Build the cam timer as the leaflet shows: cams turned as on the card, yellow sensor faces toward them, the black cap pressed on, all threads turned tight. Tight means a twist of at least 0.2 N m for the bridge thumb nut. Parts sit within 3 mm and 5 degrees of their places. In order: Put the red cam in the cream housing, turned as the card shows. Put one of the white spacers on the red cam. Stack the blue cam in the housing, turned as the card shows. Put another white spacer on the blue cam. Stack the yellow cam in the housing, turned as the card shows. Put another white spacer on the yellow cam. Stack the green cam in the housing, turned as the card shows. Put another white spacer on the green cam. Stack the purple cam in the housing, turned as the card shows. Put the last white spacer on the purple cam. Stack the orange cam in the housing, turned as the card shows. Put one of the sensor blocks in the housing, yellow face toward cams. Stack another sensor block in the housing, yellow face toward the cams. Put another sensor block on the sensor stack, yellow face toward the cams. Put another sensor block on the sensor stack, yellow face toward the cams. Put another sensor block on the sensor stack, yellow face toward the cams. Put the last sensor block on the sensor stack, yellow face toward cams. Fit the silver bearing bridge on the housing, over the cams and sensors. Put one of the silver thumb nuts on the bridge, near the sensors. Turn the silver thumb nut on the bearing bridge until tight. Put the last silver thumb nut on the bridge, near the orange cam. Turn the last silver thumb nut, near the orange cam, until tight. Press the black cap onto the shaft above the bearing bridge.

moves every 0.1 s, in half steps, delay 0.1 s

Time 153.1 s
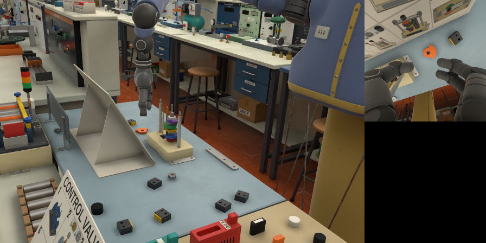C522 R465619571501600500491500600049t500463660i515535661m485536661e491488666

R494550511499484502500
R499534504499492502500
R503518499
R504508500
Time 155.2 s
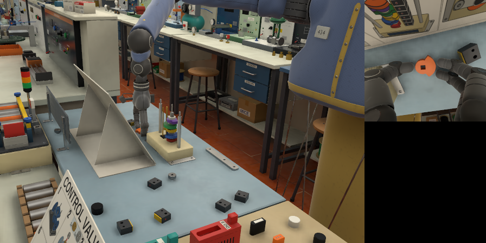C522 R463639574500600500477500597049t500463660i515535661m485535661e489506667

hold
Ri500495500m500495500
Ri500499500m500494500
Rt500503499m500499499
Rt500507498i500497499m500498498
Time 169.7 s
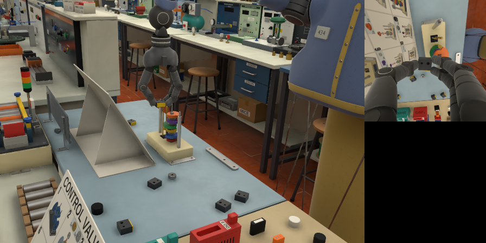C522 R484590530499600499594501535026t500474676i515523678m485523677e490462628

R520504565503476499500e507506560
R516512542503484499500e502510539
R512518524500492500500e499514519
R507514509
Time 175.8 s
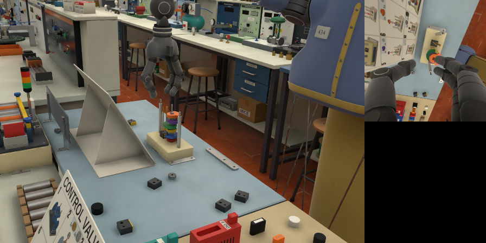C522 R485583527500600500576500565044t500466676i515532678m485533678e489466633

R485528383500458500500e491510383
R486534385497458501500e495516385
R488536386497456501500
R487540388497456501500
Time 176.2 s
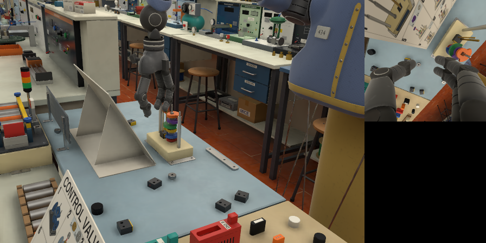C522 R481590502501600501551499586044t500466676i515532678m485533678e488467606

R485542387497456503500
R485544387497458503500
R487544388497458501500e521532382
R487546388497458501500e528532380
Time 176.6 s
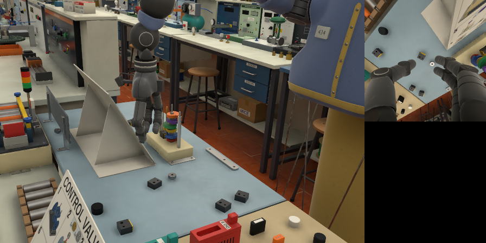C522 R477599477501600501521499598044t500466676i515532678m485533678e490472580

R484546389497458503500
R484546389497458503500
R484546389497458503500
R484546389497458503500e550564380
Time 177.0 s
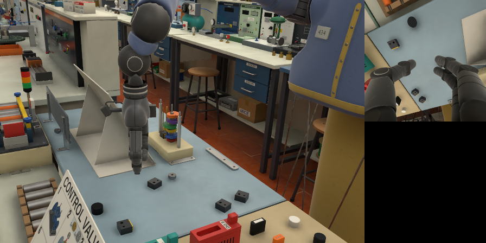C522 R474608455501600501493499600044t500466676i515532678m485533678e498479554

R487544394497460503500e552578387
R489542404499464504500e552592398
R490542424499470504500e548596413
R493544446497478503500e539592436
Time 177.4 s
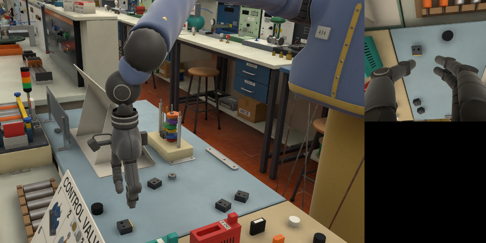C522 R470619430501600501461499592044t500466676i515532678m485533678e509494530

R495540468497488501500e527572457
R499532487499494502500
R501520498
hold
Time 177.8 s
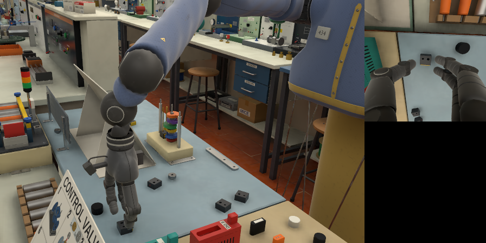C522 R469627424501600501453500588044t500466676i515532678m485533678e515507520

hold
hold
R502498501
hold
R502504501
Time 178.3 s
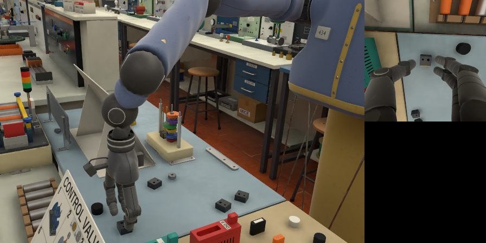C522 R469628424500600500453500588044t500466676i515532678m485533678e515508520

R501510503
R501514503500502500500
R499516502
R501518503
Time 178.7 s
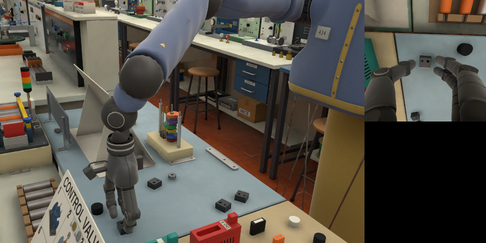C522 R469630424500600500453500589044t500466676i515532678m485533678e515510519

R503516503499500502500
R504510501
R504504501
R502500501
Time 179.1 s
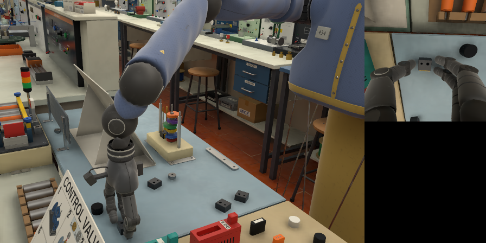C522 R469634424500600500454500589044t500466676i515532678m485533678e515512519

hold
hold
R504498501
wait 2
R503498503
hold
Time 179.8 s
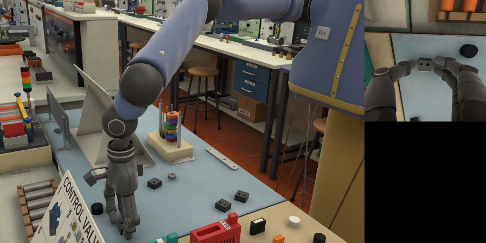C522 R469635424500600500454500589044t500466676i515532678m485533678e515512519

hold
hold
Rt500504500i500496500m500496500
hold
Rt500504500i500496500
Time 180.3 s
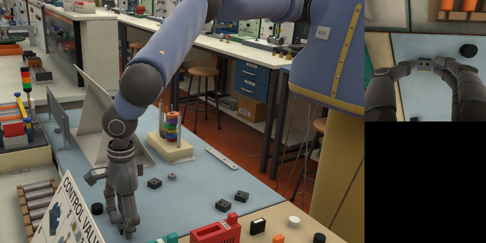C522 R469635424500600500454500589041t500468676i515531678m485531678e515512520

Rt500504500i500496500m500496500
Rt500504500i500496500m500496500
Rt500504500i500496500
Rt500504500i500496500m500496500
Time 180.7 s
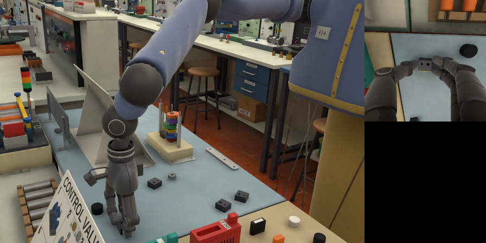C522 R469635424500600500454500589031t500472676i515526678m485526678e515512520

Rt500499500i500500501m500496500
Rt500501500m500501500
Rt500507498i500495498m500496499
Rt500516495i500489496m500491497
Rt500520493i500485495m500486496
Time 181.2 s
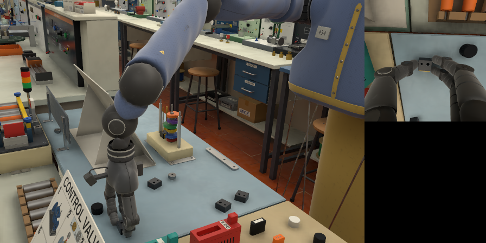C522 R469635424500600500454500589029t500473677i515525678m485525678e515512520

R504490501m500486495
R504476506500502500500i500484495m500485495
R506460517500506500500t500518493
R510446536500514500500
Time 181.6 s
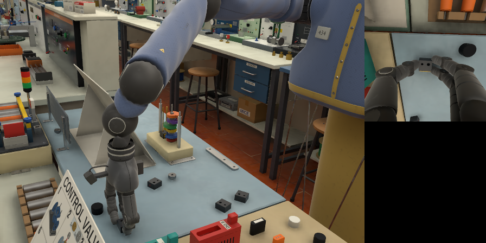C522 R469634425500600500454500589026t500476676i515524678m485524678e514511521

R515444561500522500500i500485495
R519448584501530498500
R524454599501536498500
R524454605501538498500
